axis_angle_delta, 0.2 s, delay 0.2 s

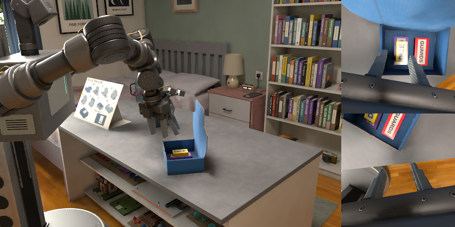R 512 -103 796, 12 9 -99, 74 -67 3, 50. L 577 61 741, 39 -1 -92, -8 -100 -2, 44. Base. Camera 564 -1148 1209, -1 95 -31, 100 0 -3

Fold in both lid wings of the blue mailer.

right position: 7.8 -0.1 2.1; rotation: -0.10 -0.10 0.99 23.6
left position: 0.0 5.9 5.5; rotation: 0.16 0.16 -0.97 37.8
base: 0.0 0.0 0.0
